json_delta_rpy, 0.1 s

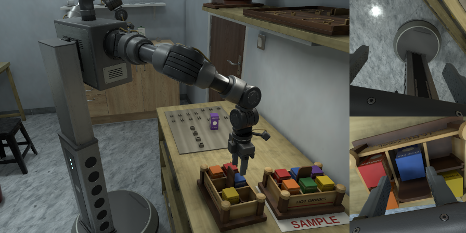R 176 -750 159, 0 0 -100, -49 -87 0, 53. L 338 190 417, 0 0 -100, 0 -100 0, 110. Base. Camera -519 -1152 770, 61 65 -46, 72 -69 -2

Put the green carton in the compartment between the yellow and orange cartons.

{"right": {"position": {"x": 14.5, "y": 10.0, "z": 0.6}, "rotation": {"roll": 0.0, "pitch": 0.0, "yaw": -0.5}, "grip": 0.53}}
